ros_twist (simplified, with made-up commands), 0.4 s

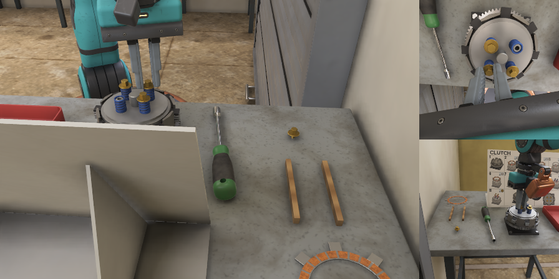R 543 203 112, 0 0 -100, 21 -98 0, 14. Camera 1064 285 391, -79 2 -61, 3 100 0

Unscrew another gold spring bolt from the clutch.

twist: {linear: {x: -0.001, y: 0.001, z: 0.003}, angular: {x: 0.00, y: 0.00, z: -1.01}}
gripper: {position: 0.024}
